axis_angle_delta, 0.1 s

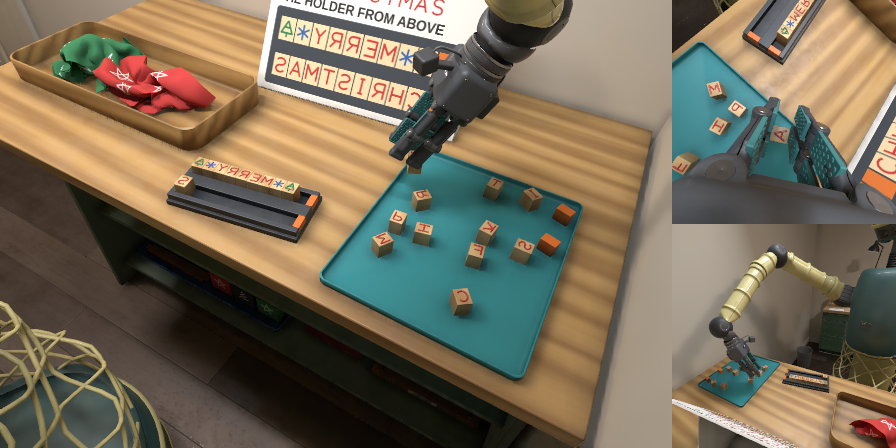R 791 -189 102, -38 29 -88, 61 80 0, 23. Base. Camera 395 -594 523, 38 57 -73, 84 -54 1

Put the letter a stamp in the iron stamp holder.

position: -3.2 1.8 0.3; rotation: -0.01 0.04 1.00 18.5; gripper: 1.7
base: 0.0 0.0 0.0
